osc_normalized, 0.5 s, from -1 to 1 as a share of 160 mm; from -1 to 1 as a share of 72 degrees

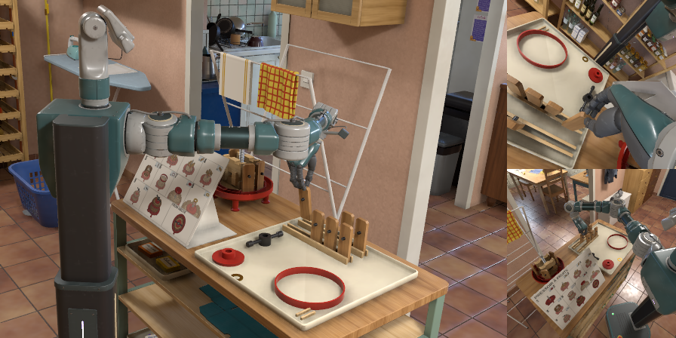R 315 -585 189, 9 -11 -99, -63 76 -14, 4, tips 15 38 124, 23 56 125, 7 57 125, -10 43 56, -22 42 51. Base. Camera -1501 -371 903, 94 -3 -35, -1 -100 5

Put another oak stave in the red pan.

[0.036, 0.069, 0.087, 0.000, 0.000, 0.000, 1.00, 0.000, 0.000, 0.000, 0.000, 0.000, 0.000, 0.000, 0.000, 0.000, 0.000, 0.000, 0.000, 0.000, 0.000, 0.000, 0.000, 0.000, 0.000]
